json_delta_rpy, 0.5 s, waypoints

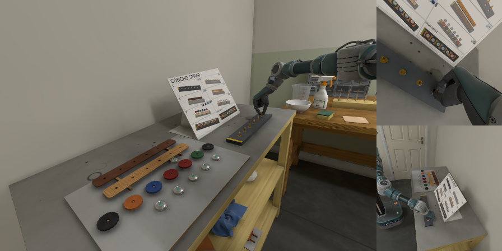R 380 -753 39, -16 4 -99, 96 -21 -16, 0, tips 16 39 124, 17 56 125, 7 44 66, -10 42 59, -22 40 53. Base. Camera 283 194 352, 47 -80 -37, -88 -47 -9

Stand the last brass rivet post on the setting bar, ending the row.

{"arm": {"position": {"x": -0.8, "y": -1.2, "z": -4.1}, "thumb": {"thumb_x": 0.3, "thumb_y": 4.8, "thumb_z": -1.6}, "index": {"index_x": 0.7, "index_y": -5.2, "index_z": -1.7}, "middle": {"middle_x": 0.0, "middle_y": 0.0, "middle_z": -0.1}, "ring": {"ring_x": -0.3, "ring_y": -0.6, "ring_z": 0.6}, "little": {"little_x": 0.3, "little_y": 0.0, "little_z": -0.1}}}
